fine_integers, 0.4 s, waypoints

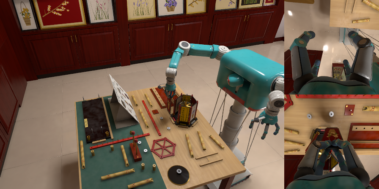R 537 -217 219, -1 0 -100, -78 -62 1, 5, tips 0 -9 122, 9 0 123, 0 10 122, -9 0 123. L 315 403 343, -1 -1 -100, 67 -74 0, 106, tips 0 60 123, 59 0 123, 0 -60 124, -60 0 123. Base. Camera 1228 865 1178, -31 -74 -59, -92 40 -2
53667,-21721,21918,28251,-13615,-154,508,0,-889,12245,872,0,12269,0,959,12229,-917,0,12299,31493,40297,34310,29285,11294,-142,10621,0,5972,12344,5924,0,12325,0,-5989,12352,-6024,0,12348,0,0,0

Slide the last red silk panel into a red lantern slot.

52169,-17465,20577,28231,-13758,2,0,0,325,11549,-928,-100,11169,0,-813,11079,1083,-100,11099,31466,40286,34331,29282,11292,-145,10644,0,5951,12372,5958,0,12320,0,-5985,12350,-5998,0,12352,0,-2,-2
